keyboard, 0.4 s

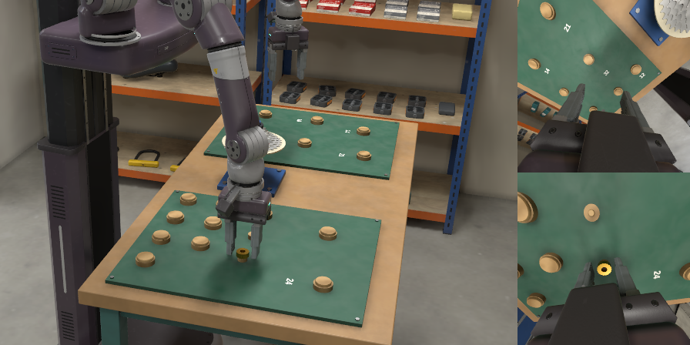R 1 769 1287, 0 100 0, 97 0 -24, 40. L 96 596 1885, 1 100 0, -96 1 -26, 67. Base. Camera 793, 2 42 91, 100 -4 0

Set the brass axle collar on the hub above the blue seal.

R> f1 x26
